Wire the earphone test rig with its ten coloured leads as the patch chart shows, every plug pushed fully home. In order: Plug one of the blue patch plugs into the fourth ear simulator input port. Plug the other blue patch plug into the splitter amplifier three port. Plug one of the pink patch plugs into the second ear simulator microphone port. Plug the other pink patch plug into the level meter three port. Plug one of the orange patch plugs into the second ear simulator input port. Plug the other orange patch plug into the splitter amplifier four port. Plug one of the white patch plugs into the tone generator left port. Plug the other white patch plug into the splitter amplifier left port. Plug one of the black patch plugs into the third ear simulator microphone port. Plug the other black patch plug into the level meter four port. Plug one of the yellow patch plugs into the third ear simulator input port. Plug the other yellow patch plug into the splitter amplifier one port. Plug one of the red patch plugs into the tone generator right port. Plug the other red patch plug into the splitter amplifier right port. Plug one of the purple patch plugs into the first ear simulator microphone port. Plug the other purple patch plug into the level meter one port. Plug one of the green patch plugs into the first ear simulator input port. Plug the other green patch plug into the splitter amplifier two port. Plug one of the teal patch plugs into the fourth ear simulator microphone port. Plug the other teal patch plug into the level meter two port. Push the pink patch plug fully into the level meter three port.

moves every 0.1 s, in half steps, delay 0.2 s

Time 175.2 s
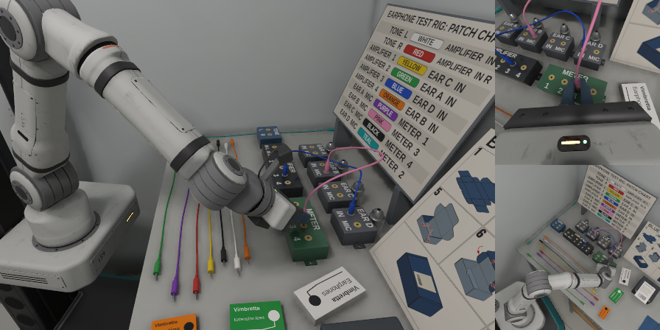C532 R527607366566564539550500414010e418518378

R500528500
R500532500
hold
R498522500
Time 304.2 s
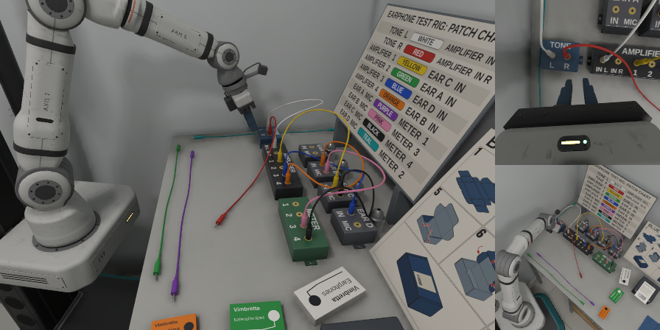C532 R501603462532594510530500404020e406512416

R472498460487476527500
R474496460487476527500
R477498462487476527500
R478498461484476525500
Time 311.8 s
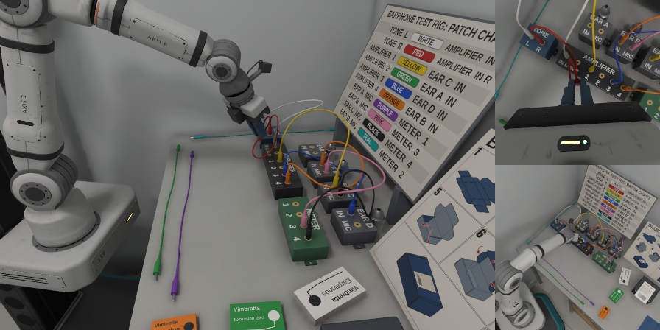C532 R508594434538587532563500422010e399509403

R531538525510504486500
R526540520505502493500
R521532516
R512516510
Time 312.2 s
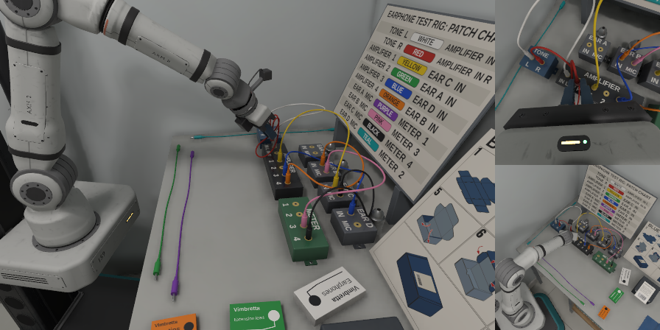C532 R516600441551578537559500419010e405510405

R505506503
hold
R500500500
hold
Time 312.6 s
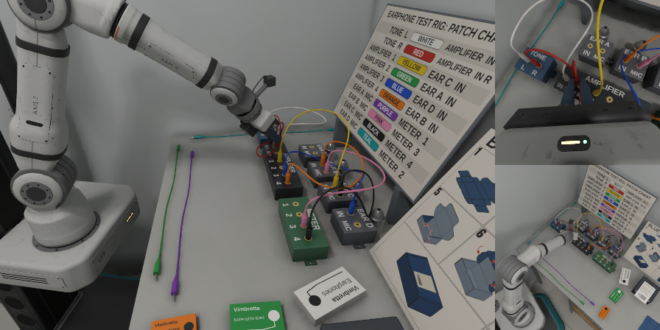C532 R517603442551578537559500419010e407511405

hold
hold
hold
hold
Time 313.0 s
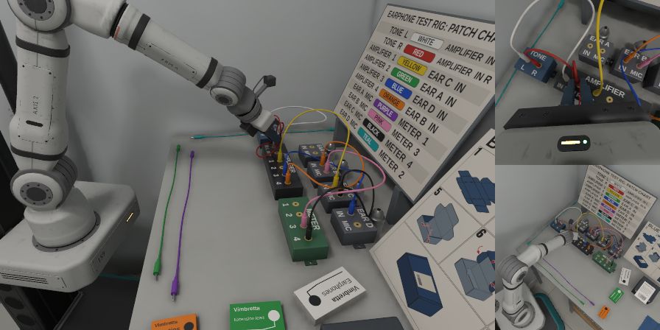C532 R517603442551578537559500419010e407511405

hold
hold
hold
R500478500
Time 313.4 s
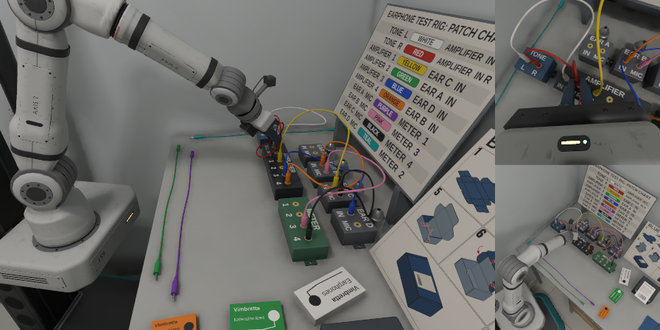C532 R517603442551578537559500419010e407511405

R500456500
R498438498
R500434500
R500442500
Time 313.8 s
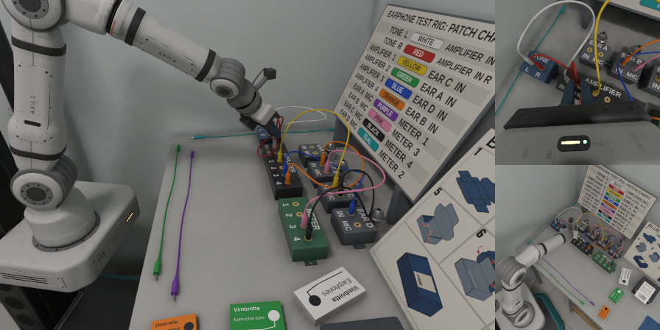C532 R517595442551578537559500419010e404510405

R500456500
R500476500
hold
hold
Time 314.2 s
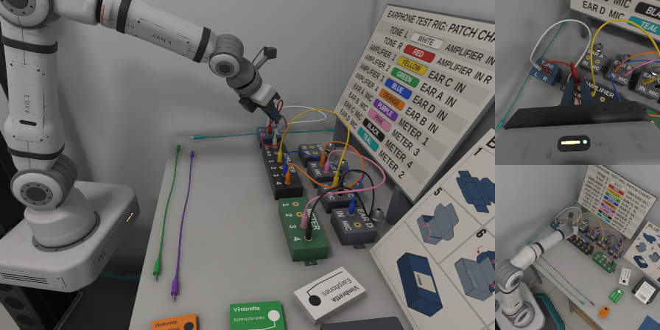C532 R517585442551578537559500419010e401509404

hold
hold
hold
hold
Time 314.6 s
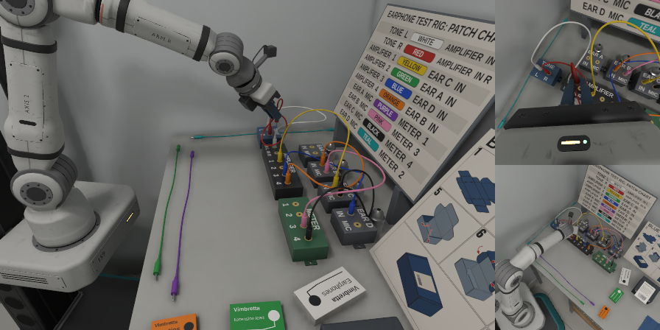C532 R517585442551578537559500419010e400509404

hold
hold
hold
hold
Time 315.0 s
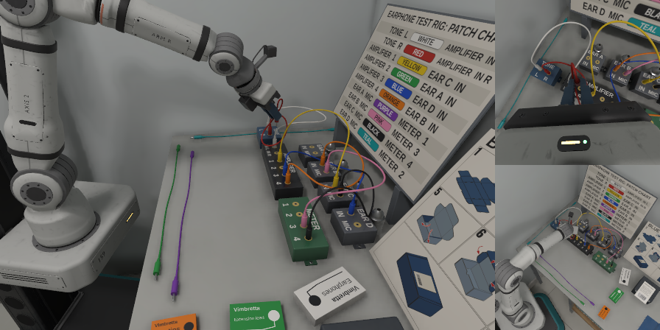C532 R517585442551578537559500419010e400509404

R491498496500508500500
R480496492500516500500
R469492487500526500500
R464492484500532500500
R462492483500534500500
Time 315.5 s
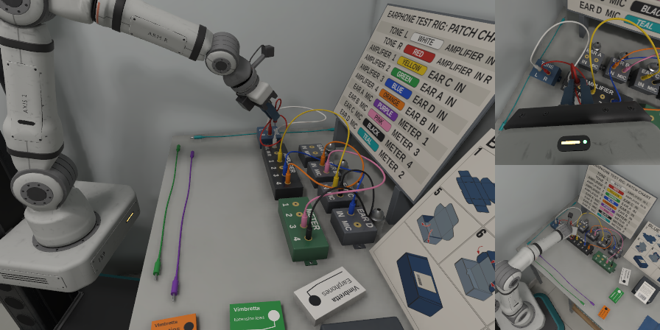C532 R515585441554577533552500415010e395508404

R461490479498536500500
R465490474498536502500
R468490471500538500500
R471492467500538500500
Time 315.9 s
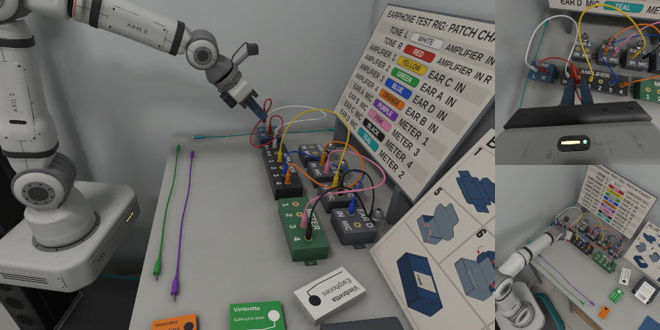C532 R506582437561578518529499404010e385506402

R473492464500538500500
R477490462500536500500
R478492459500536500500
R480492459500538500500
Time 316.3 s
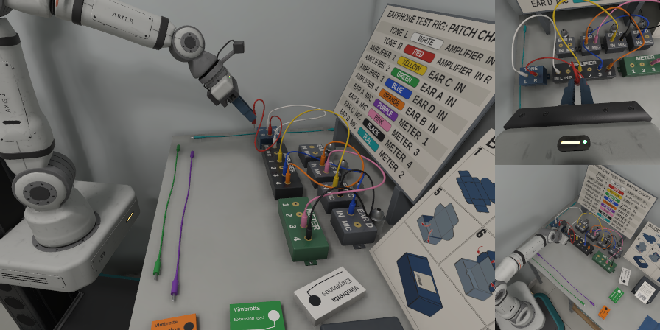C532 R500581429563578501502500400010e378506401

R480492459500538500500
R482492461500534500500
R483492465500532500500
R487494472500526500500
